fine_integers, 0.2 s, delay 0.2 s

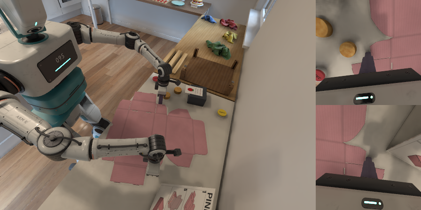R 633 -227 12, 0 0 -100, 14 -99 0, 0. L 573 192 12, 0 0 -100, 14 -99 0, 0. Base. Camera 652 -439 740, -9 63 -77, 97 24 8
63284,-22675,1200,-31337,-2179,1,0,57324,19168,1212,31334,2225,-19,0,0,0,0

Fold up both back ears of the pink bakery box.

63232,-22360,1102,-31335,-2176,-3,45,57429,18400,2736,31329,2227,-10,0,-6,3,-3
